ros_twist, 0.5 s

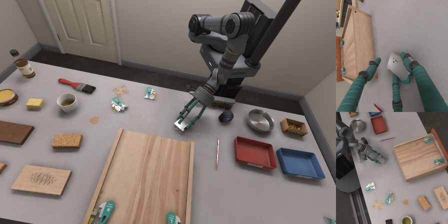R 369 366 34, 64 39 -67, 16 -91 -37, 66. Base. Camera 646 789 740, -24 -56 -79, -96 23 13

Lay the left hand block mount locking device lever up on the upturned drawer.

twist: {linear: {x: 0.016, y: 0.023, z: 0.111}, angular: {x: 0.23, y: 0.13, z: -0.25}}
gripper: {position: 0.057}
cmd_vel: {linear: {x: 0.000, y: 0.000}, angular: {z: 0.000}}
